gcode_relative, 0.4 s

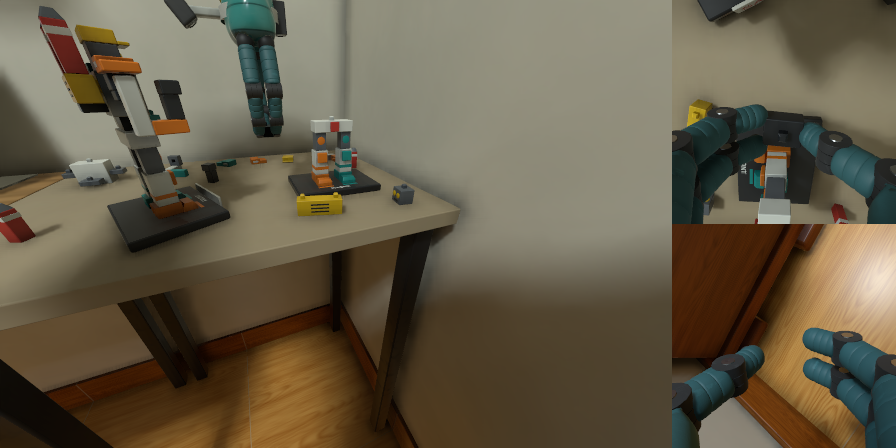R -127 -243 275, -62 -1 -78, 52 74 -42, 25, tips 0 -22 145, 12 21 147, -12 21 147. L 541 82 885, 1 -1 -100, 95 32 0, 20, tips 0 18 144, 12 -19 145, -12 -19 146. Base. Head -3 29. Camera 184 -4 918, 87 -4 -49, -4 -100 0

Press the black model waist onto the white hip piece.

T1 G91 G1 X0.0 Y0.0 Z0.0 A0.0 B0.0 C0.0 S25.7
T2 G91 G1 X11.6 Y-40.1 Z29.5 A0.4 B0.0 C-40.5 S4.1
T2 M100 (thumb) 0.0 -7.9 -4.7
T2 M100 (index) 0.0 6.1 -3.5
T2 M100 (middle) 0.0 6.9 -3.7
